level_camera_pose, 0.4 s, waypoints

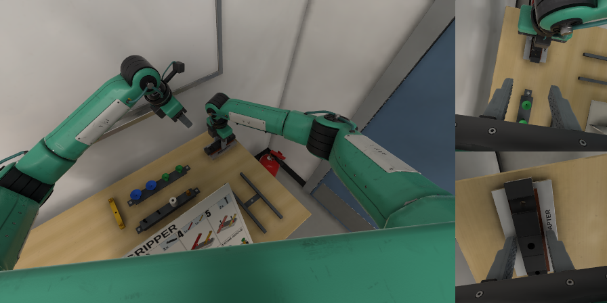R -32 704 537, 0 100 0, 63 0 -78, 40. L -143 489 469, 29 93 22, 63 -1 -78, 48. Base. Camera 741, 0 82 57, 100 0 0
R492676384500600500563500422040 L464622367529593522563499422048 B500500500

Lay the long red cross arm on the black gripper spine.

R492673384500600500562500421040 L464623365528593523563500422040 B500500499
